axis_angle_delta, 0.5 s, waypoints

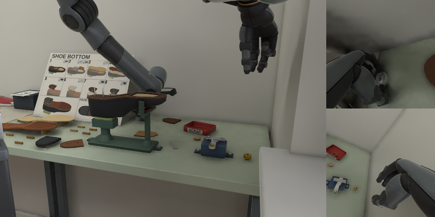R 463 -124 273, -1 0 -100, 97 23 -1, 32, tips 17 22 124, 26 71 125, 6 71 124, -13 40 66. L 480 429 2, -25 8 -97, -19 -98 -3, 17, tips 16 -23 108, 26 -69 109, 6 -43 75, -13 -41 67. Camera -98 -533 338, 57 78 -25, 81 -59 1

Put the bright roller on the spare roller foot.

right position: 0.0 0.0 -0.1; rotation: -0.43 0.65 -0.62 0.1; gripper: 3.2; thumb: 0.0 0.0 0.0; index: 0.0 0.0 0.0; middle: 0.0 0.0 0.1; ring: 0.0 0.1 -0.1
left position: 0.3 -0.1 0.9; rotation: -0.40 0.80 -0.45 0.2; gripper: 0.2; thumb: 0.1 -0.5 -0.2; index: -0.1 0.9 -0.3; middle: 0.0 0.0 -0.6; ring: 0.0 0.0 -0.6
